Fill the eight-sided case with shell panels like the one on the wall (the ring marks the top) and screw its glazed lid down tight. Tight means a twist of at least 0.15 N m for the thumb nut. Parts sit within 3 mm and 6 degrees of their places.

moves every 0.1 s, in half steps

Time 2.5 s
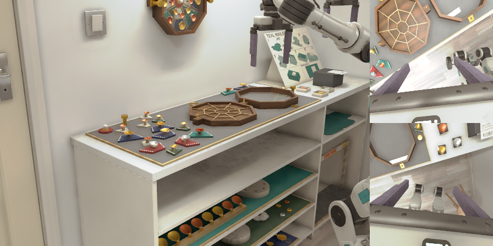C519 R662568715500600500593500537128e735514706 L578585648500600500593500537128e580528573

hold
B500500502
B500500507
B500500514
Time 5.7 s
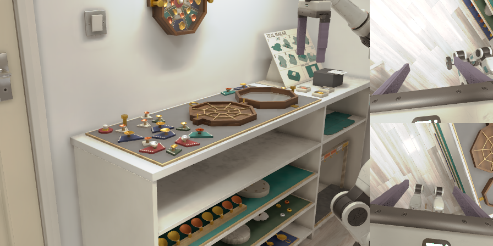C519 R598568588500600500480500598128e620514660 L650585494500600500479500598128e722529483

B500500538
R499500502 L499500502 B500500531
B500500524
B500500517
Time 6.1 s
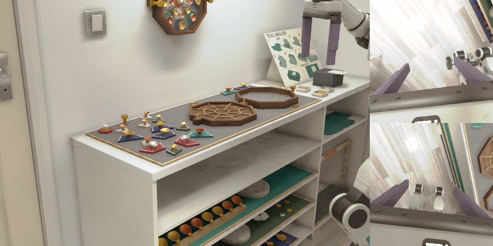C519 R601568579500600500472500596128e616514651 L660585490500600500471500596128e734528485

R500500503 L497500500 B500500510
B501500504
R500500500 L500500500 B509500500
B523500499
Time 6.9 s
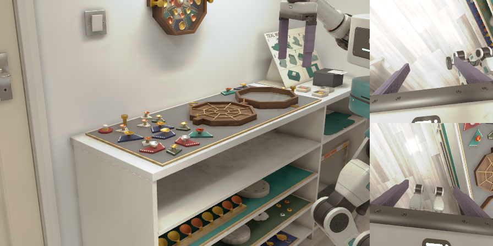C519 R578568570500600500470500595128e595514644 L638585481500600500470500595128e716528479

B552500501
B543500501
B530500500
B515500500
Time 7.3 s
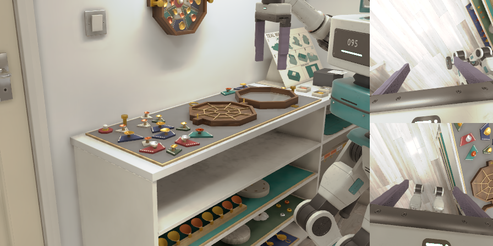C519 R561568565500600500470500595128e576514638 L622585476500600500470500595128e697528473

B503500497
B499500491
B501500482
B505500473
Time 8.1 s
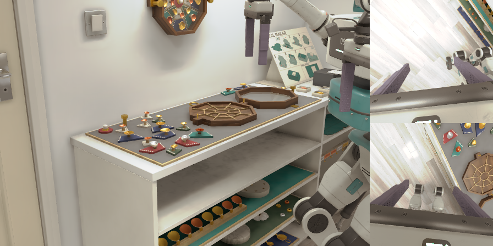C519 R553568583500600500488500599128e579514651 L596585485500600500487500599128e672528469

L499500502 B511499437
B512499432
R499502502 B512499427
B512499424
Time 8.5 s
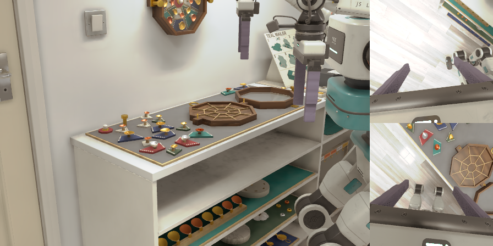C519 R547568607500600500509500600128e586514667 L568585502500600500509500600128e640528470

B512499422
B512499421
B512499420
L499500502 B513499421
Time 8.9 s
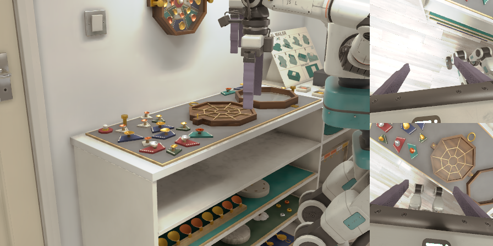C519 R546568635500600500533500594128e599514683 L541585528500600500533500594128e603528479

B513500423
B512500426
B511499429
B510499434
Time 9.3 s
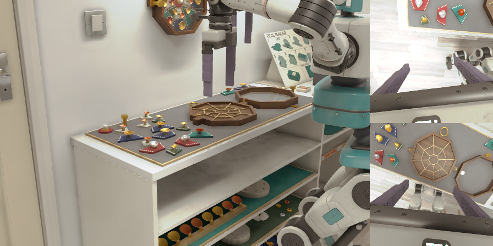C519 R551568658500600500551500586128e615514695 L524585554500600500551500586128e571527496

B509499440
L500500497 B509500447
B508500454
B506500461
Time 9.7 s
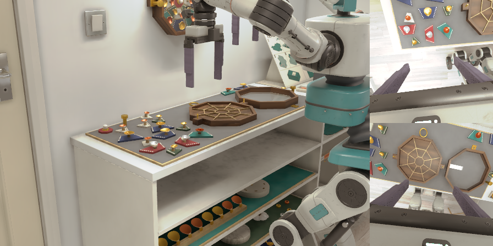C519 R559568677500600500566500575128e628514702 L514585579500600500566500575128e551528512

L501500498 B505499469
R500498497 B503500478
B502500487
L500500497
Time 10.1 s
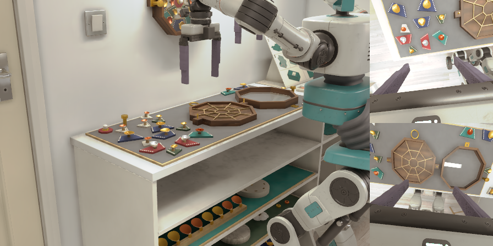C519 R563568682500600500571500571128e633514704 L512585588500600500571500571128e543528520

hold
R500500500
hold
hold
hold
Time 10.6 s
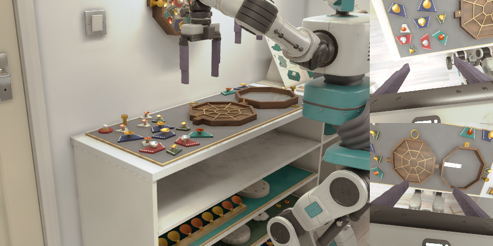C519 R563568682500600500571500571128e633514704 L512584587500600500570500571128e544528520

hold
L497500498500498500500
L492502494503496500500
L487504490503494500500
L482504487504492501500
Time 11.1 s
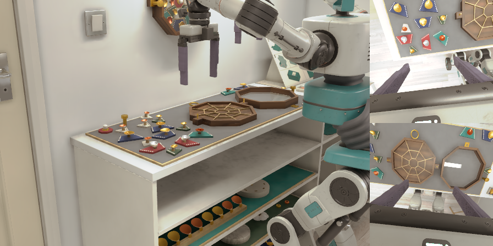C519 R563568682500600500571500571128e633514704 L511585587500600501569499572128e544530519

L479506484506490499500
L476510482507488498500
L473514479507486498500
L471518478507486498500
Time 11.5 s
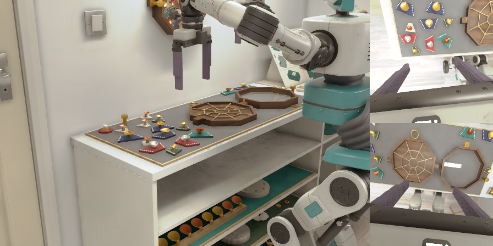C519 R562568682500600500571500571128e633514704 L505587582501600507561494579128e544535516

L471522478507486498500e501534486
L469526479507486498500e497542488
L469530481508486496500e494542491
L469532484506488495500e492542494
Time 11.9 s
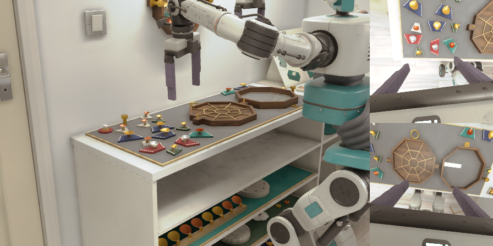C519 R562568682500600500571500571128e633514704 L499592578502599512554488584128e544543513

L468536489505488496500e487544500
L470540493504490495500e484542505
L470540497501492496500e484534508
L472538501500494497500e482530511
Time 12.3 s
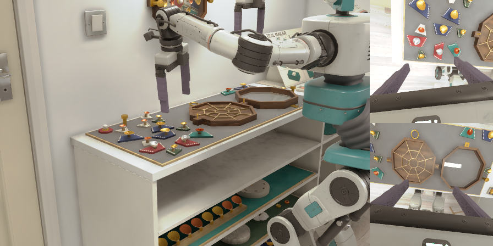C519 R562568682500600500571500571128e633514704 L491601576506598517545482587128e541552514

L472536504500494497500e478532513
L470532507498496499500e475526519
L471530508496498499500e474518521
L474526508493498500500
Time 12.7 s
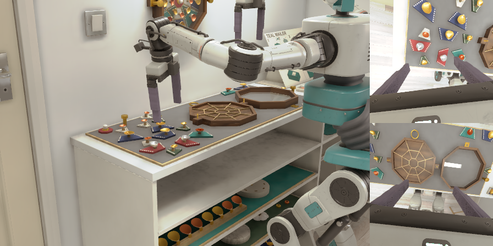C519 R563568682500600500571500571128e633514703 L486608577507598516542482589128e536558518

L472520507493498502500
L471516505493498502500e479506524
L471510505492500504500e478504526
Re502498501 L472506504491500506500e483492522
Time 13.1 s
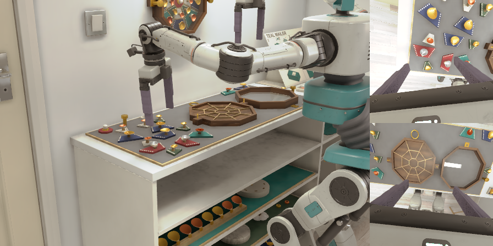C519 R562568682500600500571500571128e633513704 L479612579506599511541487590128e531560524

L474502501491498506500e485488519
Re501498498 L471496498491498506500e485486519
Re502498497 L475496496491500506500e488488516
L481496495492500504500e493494512
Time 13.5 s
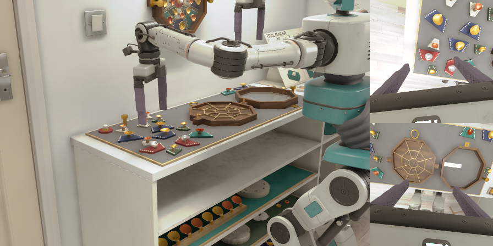C519 R563568682500600500571500571128e634513703 L473612579502600503541496591128e528557528

L485494496495498504500e496494509
L490496497496498502500e498494506
L494498498498500503500e499492504
L497500498e501496498
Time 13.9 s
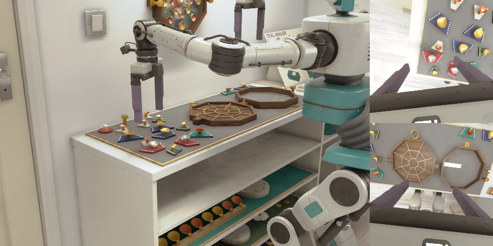C519 R563568682500600500571500571128e633513703 L471611578500600500541500591128e527556529

hold
L500500500
hold
hold
R501500506 L507504498
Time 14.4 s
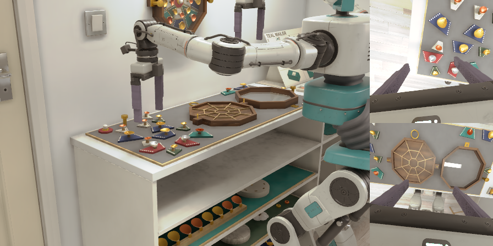C519 R563568682500600500571500571128e633513703 L471611578500600500541500591128e527556529

R500500513500498500460 L514508495498500499460
R503502535502496501460 L513524492498500499460
R505504566503494502460 L508546496500500500460
R508518599504492505500 L504560498
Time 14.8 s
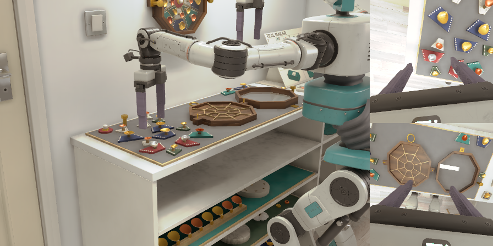C519 R563569693498600501568500573097e636515707 L473619577500600500541500591099e528557527

R508538624505490506460 L503566500500500500460
R510558638507490508460 L500558500500500500460
R511576641507488508460e539546555 L500544500500500500460
R512590642507488508472e535550549 L500526500500500500460
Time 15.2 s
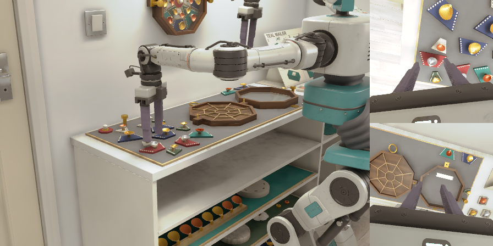C519 R566583724493600505561501579048e644524719 L473630577500600499541500591059e529559527

R512600642507488508500e532558544 L500510500500500500472
R510606643507488508500e524564538 L500500500
R510608643507488508500e514568531
R509606637507488508500e506570522
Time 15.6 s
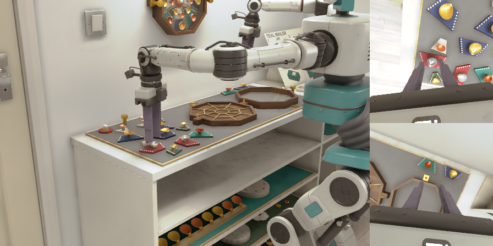C519 R568607755487599508553501585046e649538727 L473631577500600499541500591041e529559527

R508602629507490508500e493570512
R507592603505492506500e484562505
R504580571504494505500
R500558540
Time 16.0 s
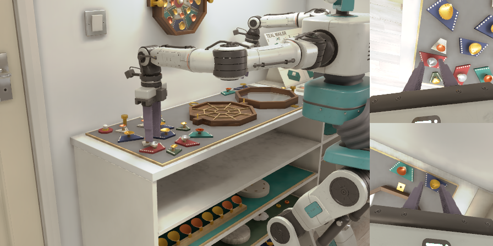C519 R570625774483598509549501587046e646552729 L473630577500600499541500591041e529559527

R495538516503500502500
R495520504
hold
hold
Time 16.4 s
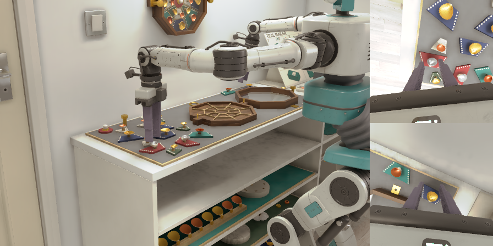C519 R570630776482598510548500587046e645556729 L473631577500600499541500591041e529559527

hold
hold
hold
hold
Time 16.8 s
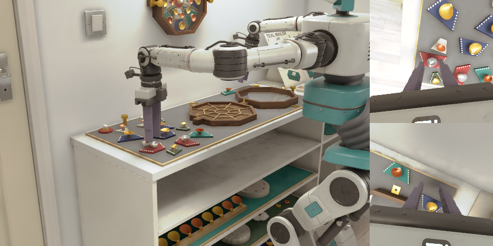C519 R570630776482598510549500587046e645556729 L473631577500600499541500591041e529559527

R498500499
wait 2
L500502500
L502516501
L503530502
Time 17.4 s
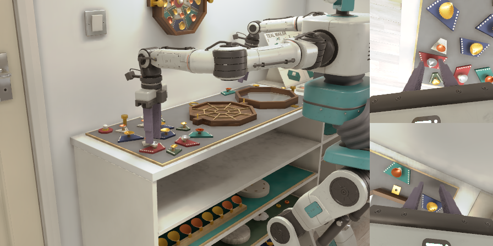C519 R570630776482598510549500587046e644556729 L473632577500600499541501591041e529559527

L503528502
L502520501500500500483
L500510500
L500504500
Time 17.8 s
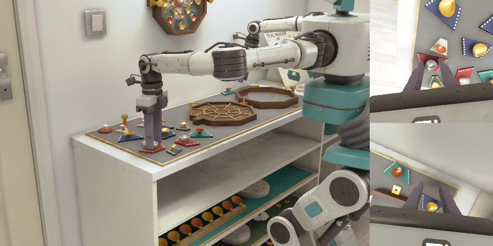C519 R570630776482598510549500587046e644556729 L474637577500600499541501591041e528559527

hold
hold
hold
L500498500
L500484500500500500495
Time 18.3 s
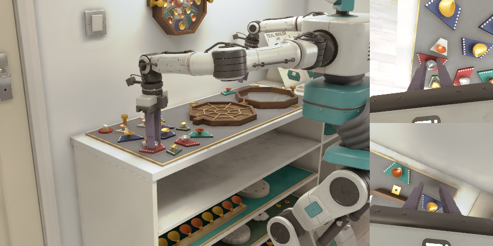C519 R570630776482598510549500587046e644556729 L474637577500600499541501591029e528559527

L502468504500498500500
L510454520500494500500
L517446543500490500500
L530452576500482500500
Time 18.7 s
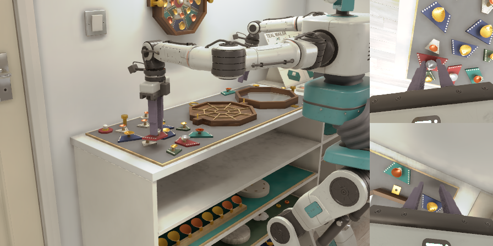C519 R570630776482598510549500587046e644556729 L477626584500600500535500594029e528558528

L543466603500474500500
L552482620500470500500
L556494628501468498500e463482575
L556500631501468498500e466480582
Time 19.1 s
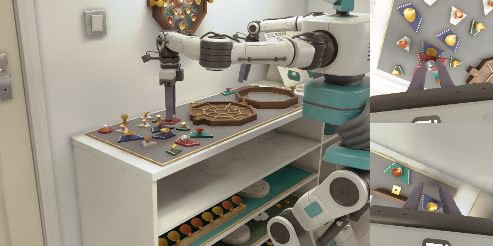C519 R570630776482598510549500587046e644556729 L488623611500600499512501599029e520555541

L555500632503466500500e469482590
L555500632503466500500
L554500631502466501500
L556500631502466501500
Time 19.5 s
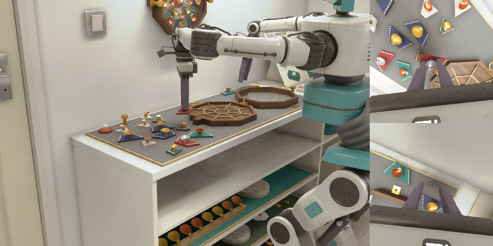C519 R570630776482598510549500587046e645556729 L500623640500600499487501599029e514552564

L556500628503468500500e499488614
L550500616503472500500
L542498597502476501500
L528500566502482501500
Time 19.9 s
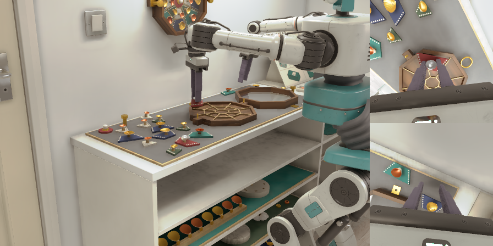C519 R570630776482598510549500587046e645556729 L511622664500600499467501594029e516550588

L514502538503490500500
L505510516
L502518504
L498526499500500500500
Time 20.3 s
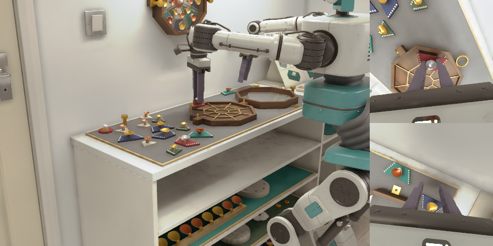C519 R570630776482598510549500587046e644556729 L512625667500600500464500593029e517552592

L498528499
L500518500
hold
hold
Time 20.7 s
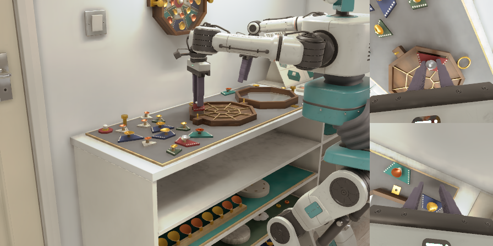C519 R570630776482598510549500587046e644556729 L512628667500600500464500593029e516554592

R512500497498500496500 L500508497
R528500489494500491500 L497516498
R555500481491498483500 L496516499
R574500476488496476500 L496514499
